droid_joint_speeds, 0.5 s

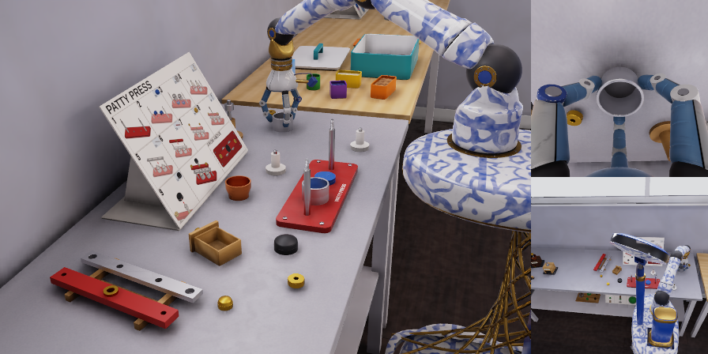R joints 19 58 -7 65 8 59 -87, 606 -231 31, -1 1 -100, 51 86 1, 54, tips 0 -34 146, 31 17 146, -31 18 146. Torso joints 576. Base. Camera 117 1354 669, 29 -85 -45, -95 -31 -3

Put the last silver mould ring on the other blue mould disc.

[-0.14, -0.31, 0.00, 0.33, -0.02, -0.02, 0.12, 0.72, 0.000, 0.000, 0.000, 0.000, 0.000, 0.000, 0.000, 0.000, 0.000, 0.000, 0.000, 0.000, 0.000]
